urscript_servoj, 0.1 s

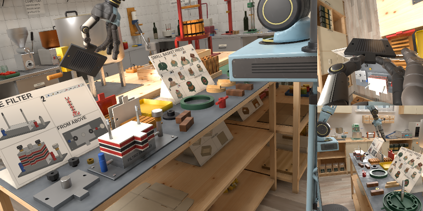R joints 8 20 21 114 26 17 100, 749 186 389, 47 33 -82, -27 -83 -49, 25, tips 0 -25 175, 30 95 176, 0 23 177, -30 95 176. Torso joints 659. Base. Camera -110 1036 472, 54 -79 -30, -84 -52 -13
servoj([0.1415, 0.3433, 0.3662, 1.9961, 0.4592, 0.2906, 1.7432])
rq_move(212)
set_thumb([0.000, -0.025, 0.175])
set_index([0.030, 0.095, 0.176])
set_middle([0.000, 0.023, 0.177])
set_ring([-0.030, 0.095, 0.176])
set_torso([0.659])
set_base([0.000, 0.000, 0.0000])

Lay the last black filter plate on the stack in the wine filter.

servoj([0.0342, 0.2491, 0.3775, 2.1841, 0.6514, -0.0137, 1.6914])
rq_move(237)
set_thumb([0.000, -0.005, 0.168])
set_index([0.030, 0.094, 0.176])
set_middle([0.000, -0.008, 0.164])
set_base([0.000, 0.000, 0.0001])
